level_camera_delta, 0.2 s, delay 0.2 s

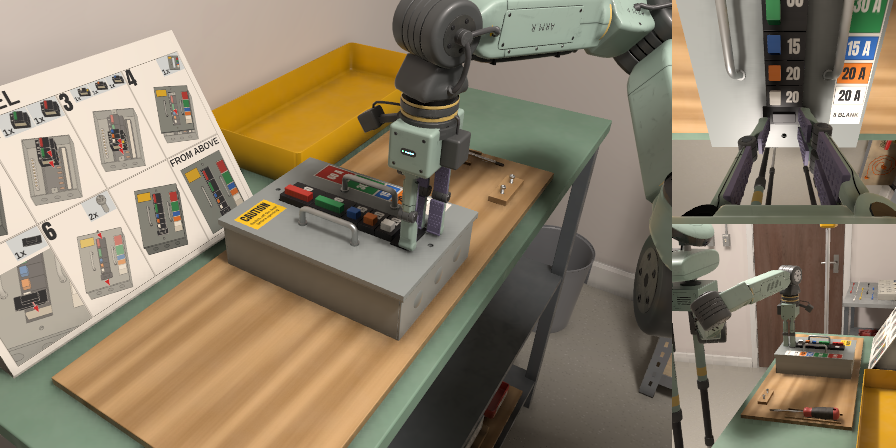R 102 440 642, 0 100 0, 56 0 83, 36. Base. Camera 548, 0 56 83, 100 0 0

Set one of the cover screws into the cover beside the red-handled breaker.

R501480501500500500484 B500500500
